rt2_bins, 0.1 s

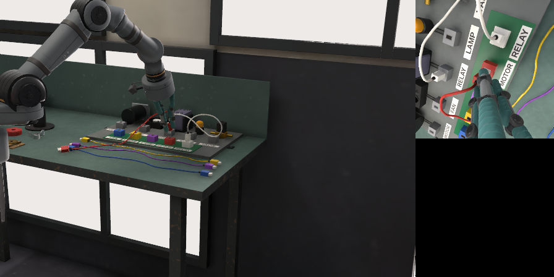R 663 -288 86, 41 0 -91, -45 -87 -21, 17. Base. Camera -859 -1101 555, 88 38 -29, 41 -91 3

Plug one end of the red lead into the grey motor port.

0 128 128 129 128 128 128 254 128 128 128
